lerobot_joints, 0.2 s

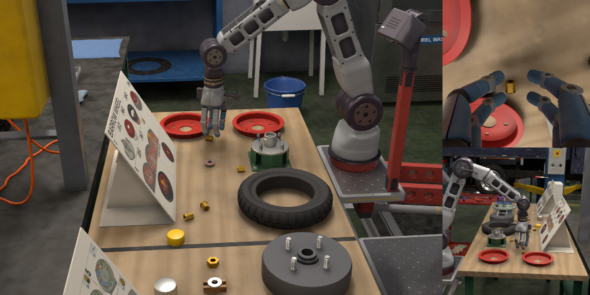R joints -5 15 111 0 53 -66, 791 38 50, 1 0 -100, 32 95 0, 31, tips 18 -24 146, 18 23 147, -18 23 147, -18 -23 147. Torso joints 271. Base. Camera 868 1739 866, -5 -89 -46, -100 6 -1
{"j1.pos": -4.6, "j2.pos": 14.8, "j3.pos": 111.5, "j4.pos": -0.1, "j5.pos": 53.4, "j6.pos": -66.4, "grip.pos": 25, "thumb_x.pos": 18.4, "thumb_y.pos": -23.8, "thumb_z.pos": 146.3, "index_x.pos": 18.4, "index_y.pos": 23.5, "index_z.pos": 146.6, "middle_x.pos": -18.4, "middle_y.pos": 23.5, "middle_z.pos": 146.6, "ring_x.pos": -18.4, "ring_y.pos": -23.5, "ring_z.pos": 146.6, "t1.pos": 271.0, "forward.pos": 0.0, "left.pos": 0.0, "turn_left.pos": 0.0}

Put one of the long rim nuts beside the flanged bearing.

{"j1.pos": -3.4, "j2.pos": 15.0, "j3.pos": 112.3, "j4.pos": -0.3, "j5.pos": 52.7, "j6.pos": -66.9, "grip.pos": 25, "thumb_x.pos": 18.4, "thumb_y.pos": -23.8, "thumb_z.pos": 146.3, "index_x.pos": 18.4, "index_y.pos": 23.8, "index_z.pos": 146.7, "middle_x.pos": -18.4, "middle_y.pos": 23.8, "middle_z.pos": 146.7, "ring_x.pos": -18.4, "ring_y.pos": -23.8, "ring_z.pos": 146.7, "t1.pos": 270.9, "forward.pos": -0.1, "left.pos": 0.1, "turn_left.pos": 0.0}
